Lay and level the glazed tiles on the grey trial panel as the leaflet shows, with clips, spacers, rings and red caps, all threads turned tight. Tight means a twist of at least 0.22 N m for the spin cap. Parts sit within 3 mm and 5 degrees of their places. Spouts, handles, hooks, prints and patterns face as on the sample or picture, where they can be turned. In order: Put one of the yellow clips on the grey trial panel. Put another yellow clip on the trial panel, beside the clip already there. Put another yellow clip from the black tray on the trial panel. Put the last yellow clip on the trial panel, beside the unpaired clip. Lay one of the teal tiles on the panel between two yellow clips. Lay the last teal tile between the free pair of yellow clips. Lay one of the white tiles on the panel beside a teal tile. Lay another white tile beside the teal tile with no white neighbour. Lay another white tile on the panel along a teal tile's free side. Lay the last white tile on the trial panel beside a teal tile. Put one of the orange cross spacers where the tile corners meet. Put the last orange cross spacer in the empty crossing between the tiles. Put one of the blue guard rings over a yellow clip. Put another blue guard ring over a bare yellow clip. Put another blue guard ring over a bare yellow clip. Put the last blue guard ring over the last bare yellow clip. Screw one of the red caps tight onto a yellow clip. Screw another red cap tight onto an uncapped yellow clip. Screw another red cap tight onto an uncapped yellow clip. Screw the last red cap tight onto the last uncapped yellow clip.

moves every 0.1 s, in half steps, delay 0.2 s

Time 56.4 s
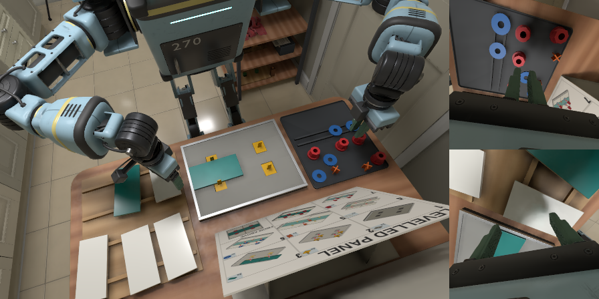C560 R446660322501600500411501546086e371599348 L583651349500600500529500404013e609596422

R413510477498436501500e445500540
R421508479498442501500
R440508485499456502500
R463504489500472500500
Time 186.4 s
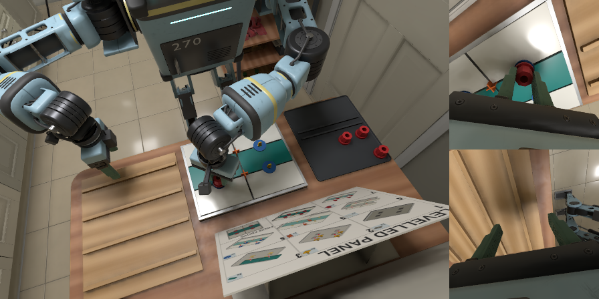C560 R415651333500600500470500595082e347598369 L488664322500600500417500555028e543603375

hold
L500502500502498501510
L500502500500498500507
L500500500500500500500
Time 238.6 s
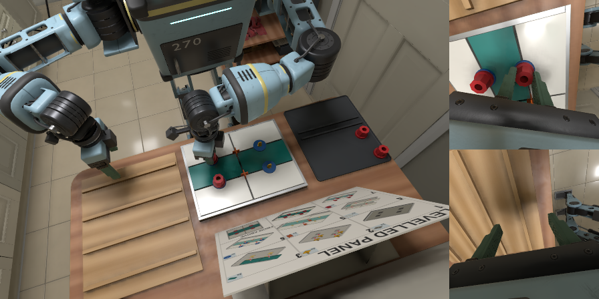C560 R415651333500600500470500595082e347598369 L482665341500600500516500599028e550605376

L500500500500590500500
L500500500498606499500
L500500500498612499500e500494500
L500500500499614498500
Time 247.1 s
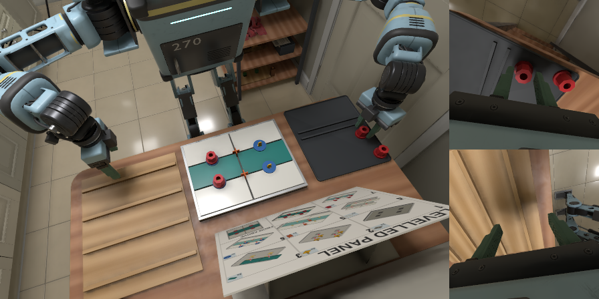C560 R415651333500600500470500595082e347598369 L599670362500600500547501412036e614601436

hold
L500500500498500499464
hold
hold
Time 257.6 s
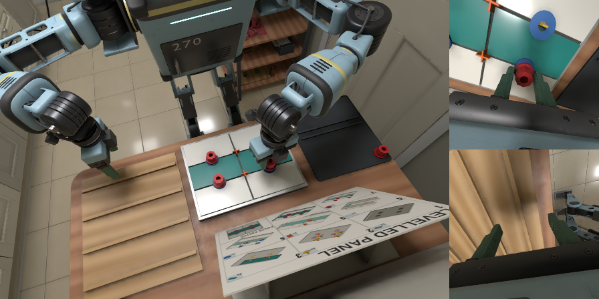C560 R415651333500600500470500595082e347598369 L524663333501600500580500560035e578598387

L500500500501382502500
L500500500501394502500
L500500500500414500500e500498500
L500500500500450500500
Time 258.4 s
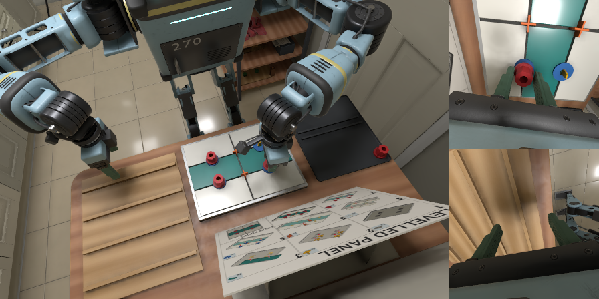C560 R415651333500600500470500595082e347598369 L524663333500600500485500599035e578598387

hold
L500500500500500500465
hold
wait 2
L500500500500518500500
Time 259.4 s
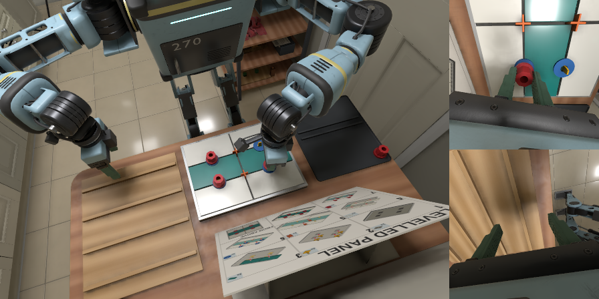C560 R415651333500600500470500595082e347598369 L524663333500600500511500599028e578598387

L501500498498618499500e500500500
L501502498498620499500
L501502498498622499500
L499500498498620499500e500498500
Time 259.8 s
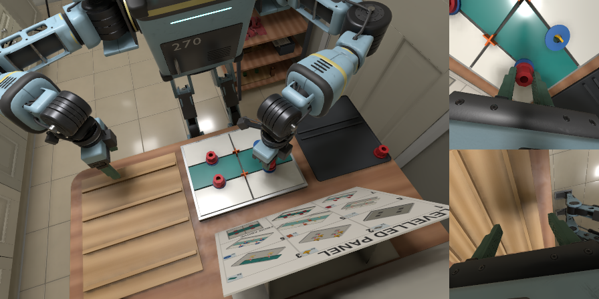C560 R415651333500600500470500595082e347598369 L524663333500600500582500558028e578599388

L499502498498620499500
L499502498498620499500
L498500499498620499500e500498500
L498500499498620499500
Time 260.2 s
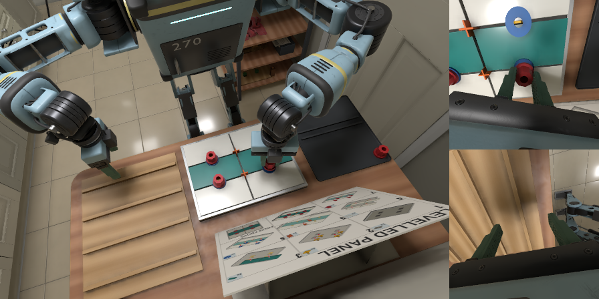C560 R415651333500600500470500595082e347598369 L524663333500600500599500484028e578599387

L498500499498620499500
L498502499500620500500e500500500
L500502500500620500500
L500500500498622499500
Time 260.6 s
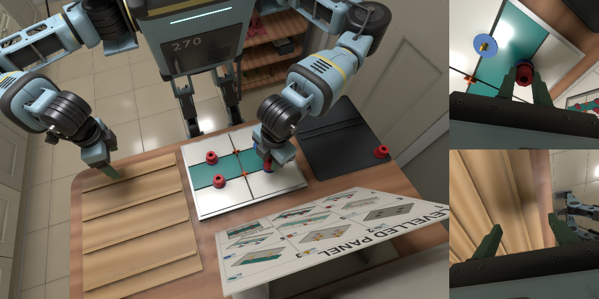C560 R415651333500600500470500595082e347598369 L524663333500600500540500408028e578599387

L500500500498620499500e502500501
L498502499500620500500
L498502499500620500500e498498499
L500500500498620499500
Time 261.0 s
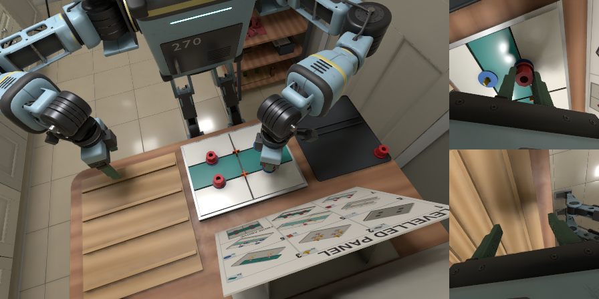C560 R415651333500600500470500595082e347598369 L524663333500600500454500411028e578599387

L500500500498622499500
L500502500500620500500e500500500
L500502500500620500500
L500500500498612499500
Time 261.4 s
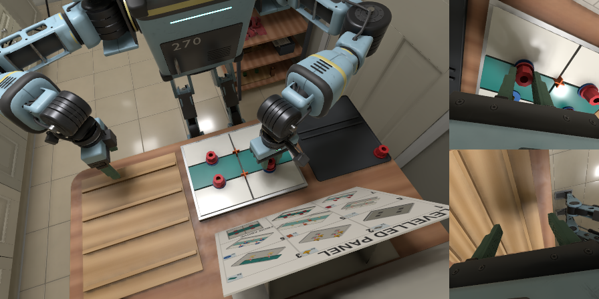C560 R415651333500600500470500595082e347598369 L524663333500600500402500480028e578599387

L500500500498598499500e502500501
L500500500500570500500
L500500500500534500500
hold
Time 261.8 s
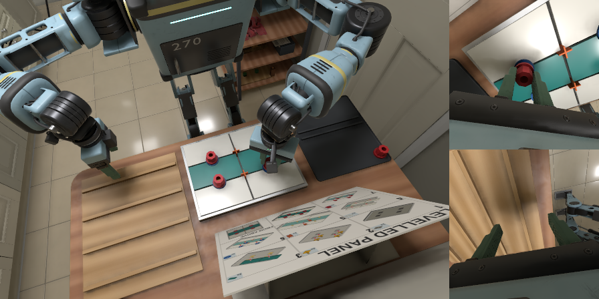C560 R415651333500600500470500595082e347598369 L524663333500600500415500553028e578599387

hold
L500500500500498500510
L500500500500500500507
hold
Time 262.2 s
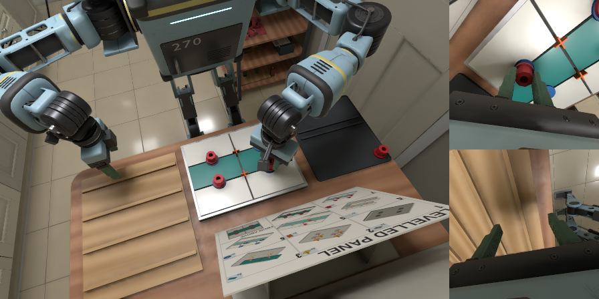C560 R415651333500600500470500595082e347598369 L524663333500600500420500560028e578599387

hold
L500500500500494500500
L500500500500464500500
L500500500500432500500e500496500
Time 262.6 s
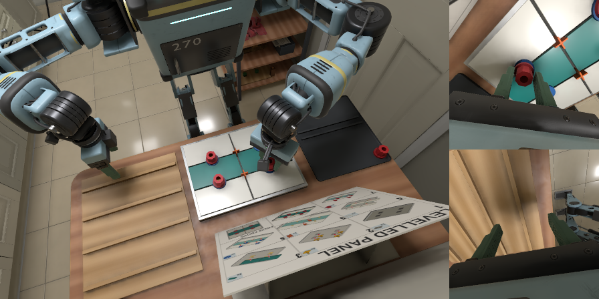C560 R415651333500600500470500595082e347598369 L524663333500600500420500560035e578599387

L500500500500404500500
L500500500500388500500
L500502500499382502500e500500500
L500500500501380502500
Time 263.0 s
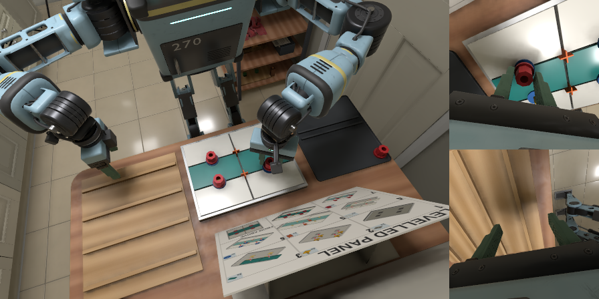C560 R415651333500600500470500595082e347598369 L524663333500600500402500520035e578599387

L500498500501380502500
L500500500502380501500e500498500
L500500500500380500500
L500500500500380500500
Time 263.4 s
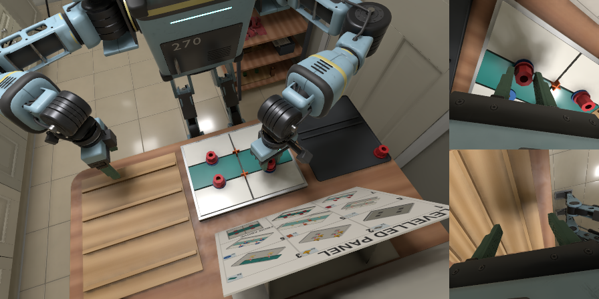C560 R415651333500600500470500595082e347598369 L524663333499600500422499437035e579600388

L500500500502380501500e498498499
L501500498502380501500
L500500500499380502500e500496500
L499502502499380502500
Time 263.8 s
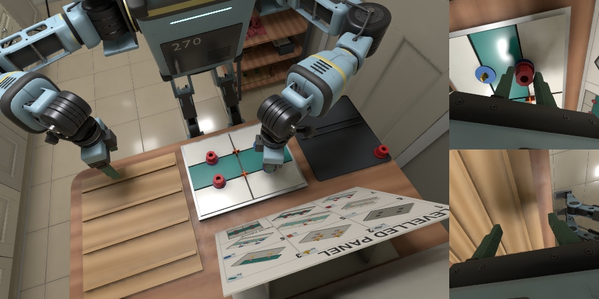C560 R415651333500600500470500595082e347598369 L524663333500600500510500401035e578599387

L500498500502380501500
L500500500502380501500e497498497
L500500500501380502500
L500500500499380502500
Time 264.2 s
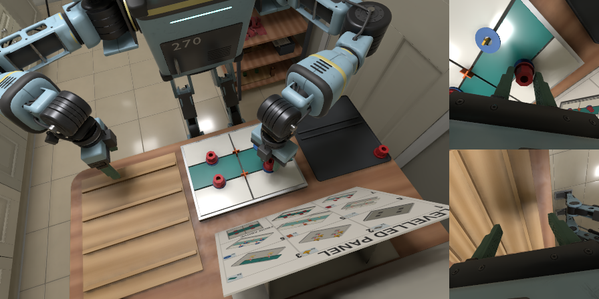C560 R415651333500600500470500595082e347598369 L524663333500600500584500445035e578599387

L500500500500380500500e500498500
L500500500502380501500
L500500500501380502500e500496500
L500500500501378502500
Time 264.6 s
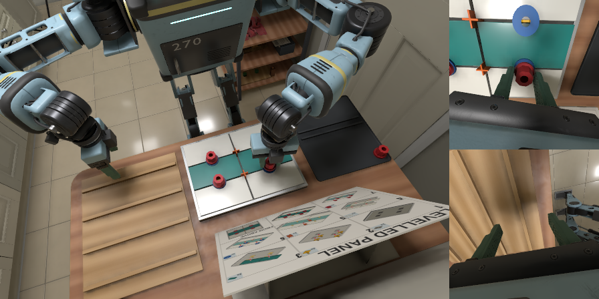C560 R415651333500600500470500595082e347598369 L524663333500600500595500530035e578599387

L500500500500380500500
L500502500500382500500e500498500
L500500500500394500500
L500498500499414502500
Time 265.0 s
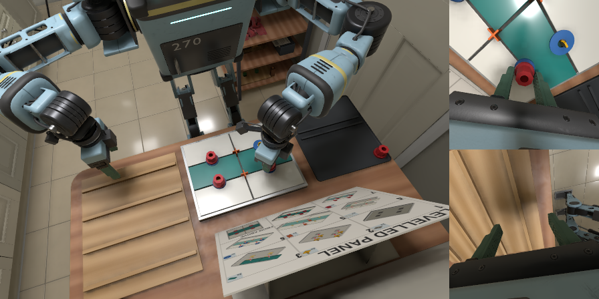C560 R415651333500600500470500595082e347598369 L524663333500600500537500593035e578599387

L500500500499450502500
L500500500500482500500
hold
hold
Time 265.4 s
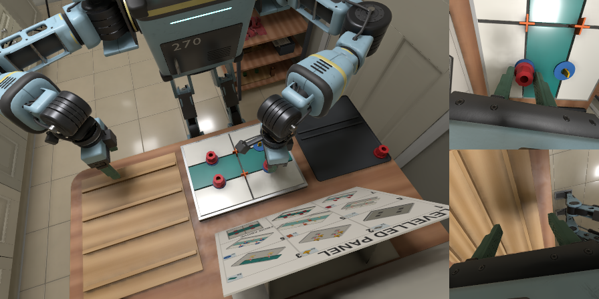C560 R415651333500600500470500595082e347598369 L524663333500600499486500599035e578599388

L500500500500502500465
hold
hold
hold
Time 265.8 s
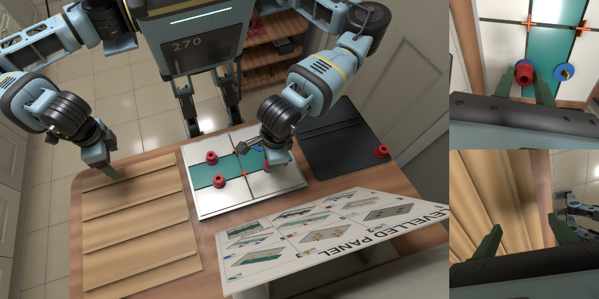C560 R415651333500600500470500595082e347598369 L524663333500600500486500599028e578599387

L500500500500504500500
L500500500500534500500
L500500500500568500500e500496500
L500502500500596500500
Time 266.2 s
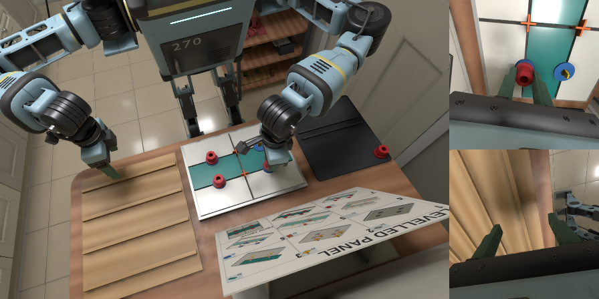C560 R415651333500600500470500595082e347598369 L524663333500600500490500600028e578599388

L500502500500612500500
L500502500501618498500e498498499
L500500500499620498500
L500500500498620499500
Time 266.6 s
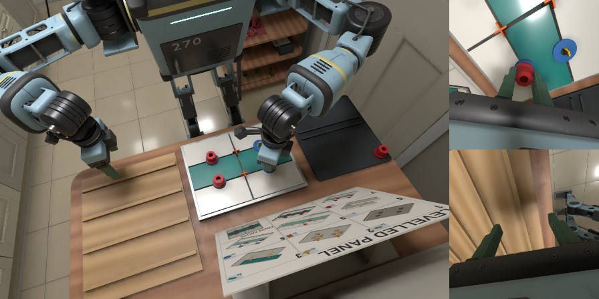C560 R415651333500600500470500595082e347598369 L524663333500600500559500581028e578599387

L501502498498620499500e500500500
L501502498499620498500
L501502498499620498500
L501502498498620499500e502500501
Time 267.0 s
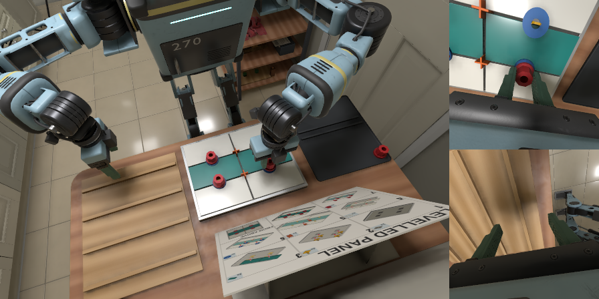C560 R415651333500600500470500595082e347598369 L524664333500600500600500506028e578599388

L501502498498622499500
L500500500498622499500
L501500498499620498500e498498499
L501502498499620498500
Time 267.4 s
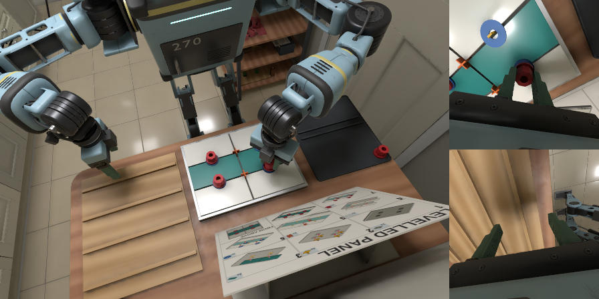C560 R415651333500600500470500595082e347598369 L524664333500600500567500426028e578600388

L501502498498620499500e500496500
L500502500498620499500
L500502500498620499500
L501502498498620499500e500500500
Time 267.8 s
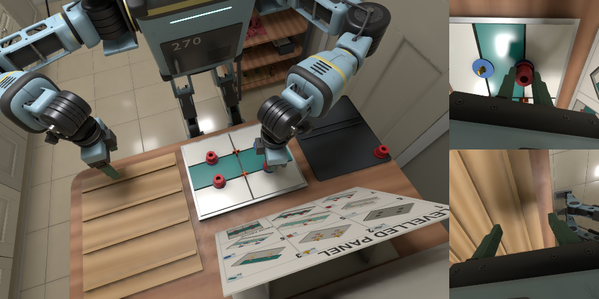C560 R415651333500600500470500595082e347598369 L524664333500600500485500401028e578599387

L501502498498620499500
L500502500498620499500
L500502500498620499500e502498501
L500502500498622499500
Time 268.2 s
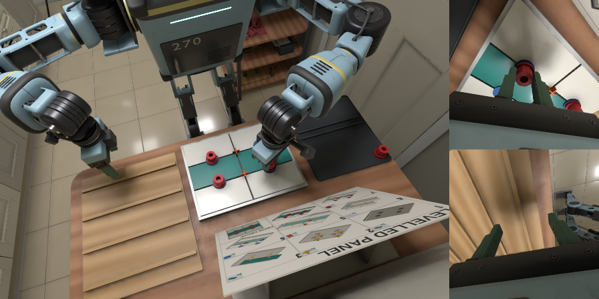C560 R415651333500600500470500595082e347598369 L524664333500600500414500449028e578600387

L498502499498618499500
L500502500500606500500e500500500
L500502500500586500500
L500502500499552502500
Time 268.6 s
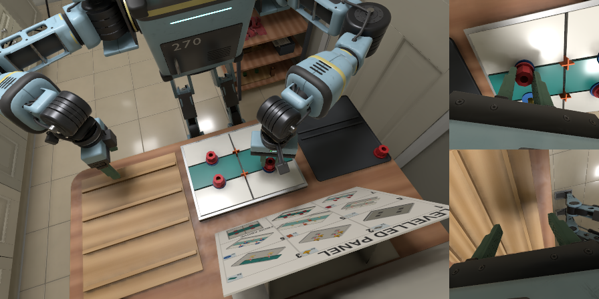C560 R415651333500600500470500595082e347598369 L524664333501600500405501532028e578599387

hold
hold
hold
L500500500500500500510
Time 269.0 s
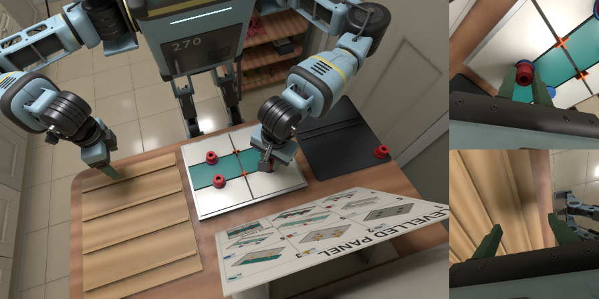C560 R415651333500600500470500595082e347598369 L524664333500600500420500560028e578600387

L500500500500500500507
hold
hold
L500500500500480500500
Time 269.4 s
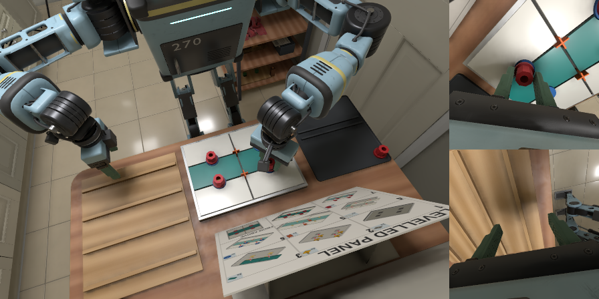C560 R415651333500600500470500595082e347598369 L524664333500600500420500560035e578600387

L498500499500448500500
L498500499500418500500e498496499
L500500500500396500500
L501500498500384500500
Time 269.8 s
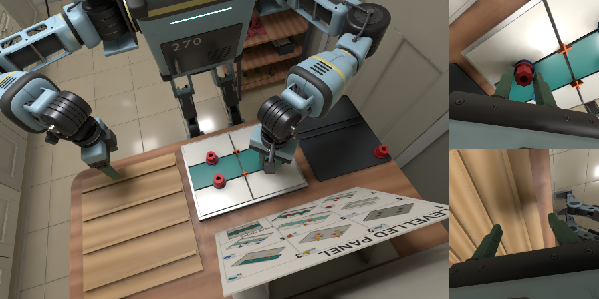C560 R415651333500600500470500595082e347598369 L524664333500600500404500530035e578600387

L500502500499380502500e502498501
L500500500499380502500
L502498501502380501500
L500500500502380501500e498498499
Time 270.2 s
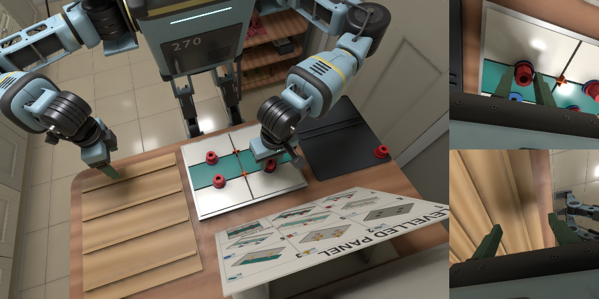C560 R415651333500600500470500595082e347598369 L524664333500600499416500446035e578599388

L500500500500380500500
L500500500499380502500
L500502500501382502500e500500500
L500500500502380501500
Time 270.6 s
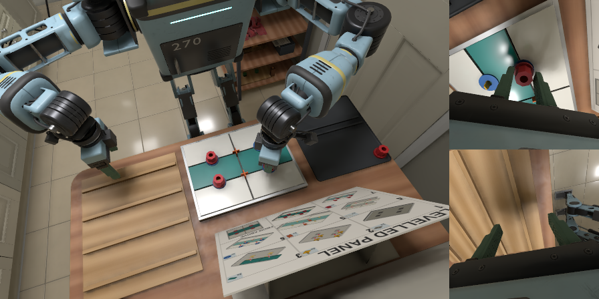C560 R415651333500600500470500595082e347598369 L524664333500600499489499401035e578600388

L500498500502380501500
L500500500499380502500e502500501
L500500500500380500500
L500500500502380501500e498496499
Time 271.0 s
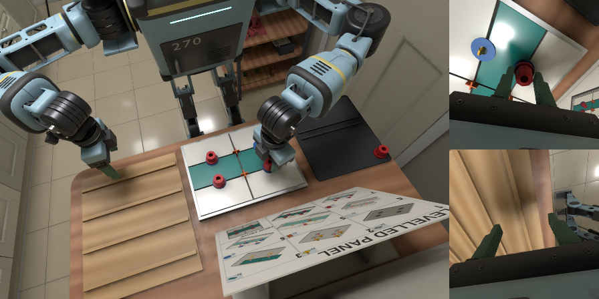C560 R415651333500600500470500595082e347598369 L524664333500600500569500428035e578600388

L500500500501380502500
L500500500499380502500
L500502500502380501500e500500500
L500500500502380501500
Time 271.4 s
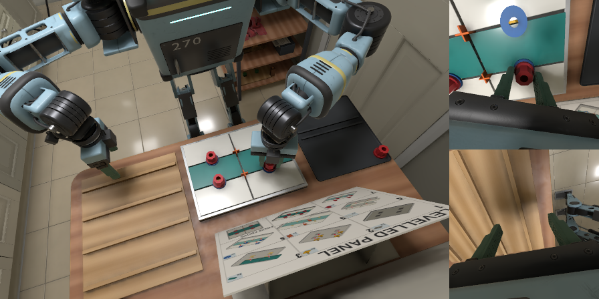C560 R415651333500600500470500595082e347598369 L524664333500600500600500509035e578600388

L500498500500380500500
L500500500499380502500e502498501
L500500500499380502500
L500500500502388501500
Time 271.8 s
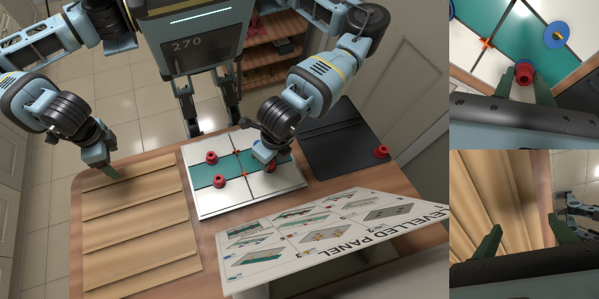C560 R415651333500600500470500595082e347598369 L524664333500600500556500583035e578599388

L500500500502402501500e498498499
L500500500500432500500
L500500500500468500500
hold
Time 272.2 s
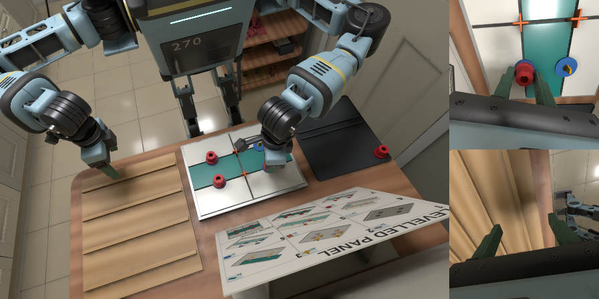C560 R415651333500600500470500595082e347598369 L524664333500600500490500599035e578599387

hold
hold
L500498500500500500465
hold
hold
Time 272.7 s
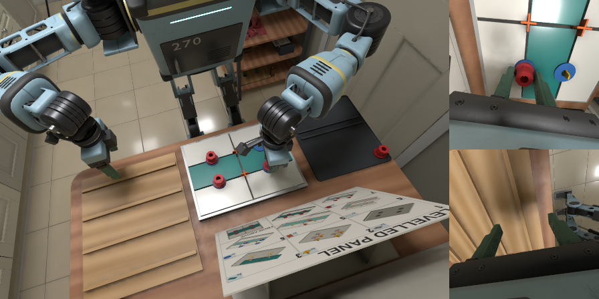C560 R415651333500600500470500595082e347598369 L524664333500600500486500599035e578599387

hold
L500500500498518499500
L500500500498552499500
L500500500500584500500
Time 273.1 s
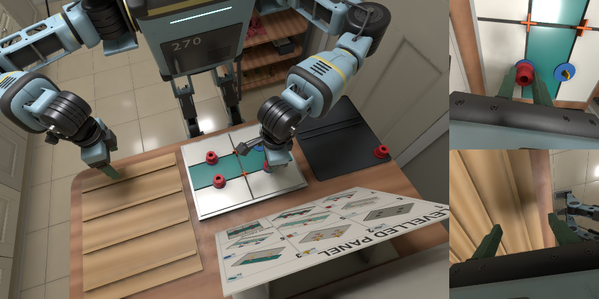C560 R415651333500600500470500595082e347598369 L524664333500600500491500600028e578599387

L500500500500604500500e500498500
L500500500498616499500
L500500500498620499500
L501500498501620498500e497498497
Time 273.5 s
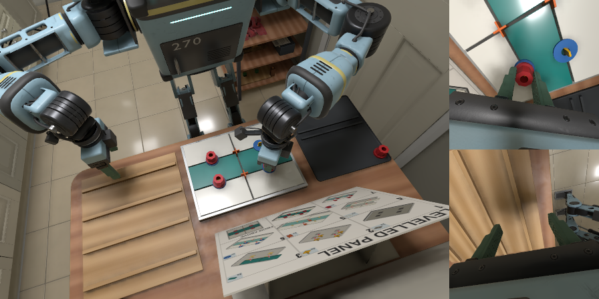C560 R415651333500600500470500595082e347598369 L524664333500600500559500581028e578600388

L501500498501620498500
L500500500498618499500e500496500
L500500500498620499500
L500500500498620499500
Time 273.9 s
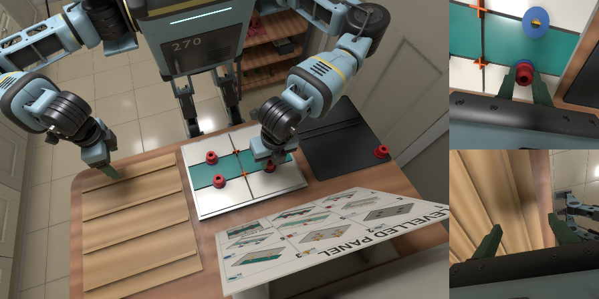C560 R415651333500600500470500595082e347598369 L524664333500600500600500506028e578600387

L501500498498620499500e502498501
L501500498498620499500
L501500498498620499500
L500500500498620499500e500498500
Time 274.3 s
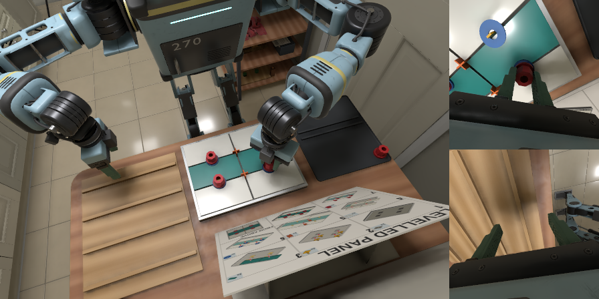C560 R415651333500600500470500595082e347598369 L524664333500600500568500427028e578600388

L500500500498620499500
L500500500498620499500
L501500498498620499500e500498500
L499500498498620499500
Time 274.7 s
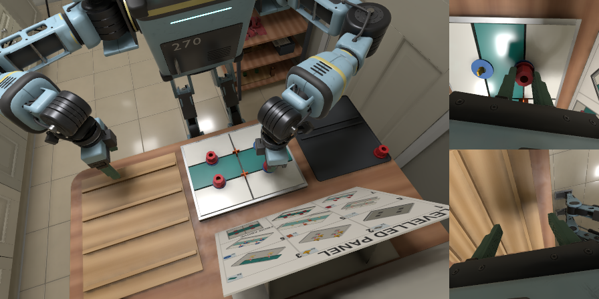C560 R415651333500600500470500595082e347598369 L524665333500600500497500400028e578600388

L498500499498620499500
L500500500498620499500e500498500
L500500500498620499500
L500500500498620499500
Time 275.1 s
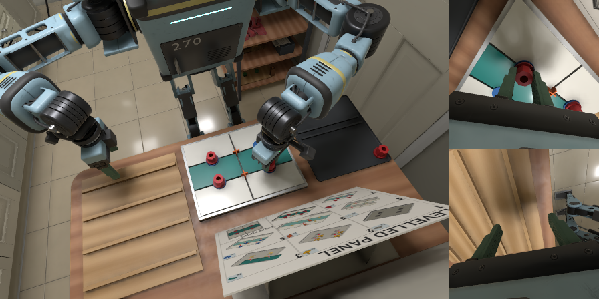C560 R415651333500600500470500595082e347598369 L524665333500600500414500449028e578600387

L500500500498620499500e502498501
L500500500500612500500
L500500500500598500500
L500500500500570500500
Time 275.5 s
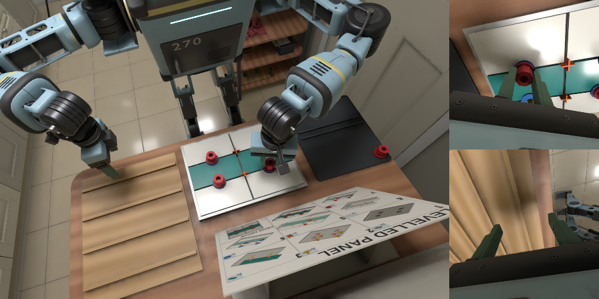C560 R415651333500600500470500595082e347598369 L524665333500600500402500522028e578600388

L500500500500532500500
hold
hold
L500500500500500500510
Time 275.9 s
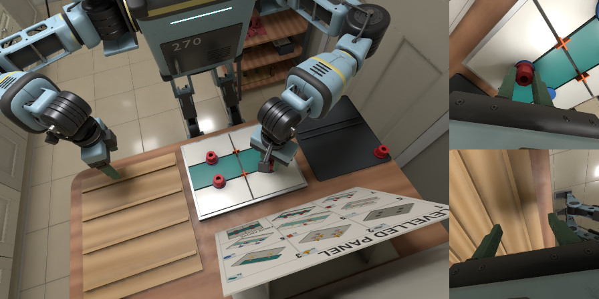C560 R415651333500600500470500595082e347598369 L524665333500600500419500559028e578600387

L500500500500500500507
hold
hold
L500500500500494500500
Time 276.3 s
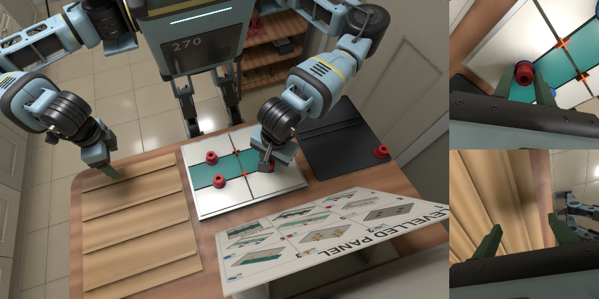C560 R415651333500600500470500595082e347598369 L524665333500600500419500559035e578600387

L500500500500468500500e500492500
L500500500500438500500
L498498499499412502500
L500500500499396502500e500500500
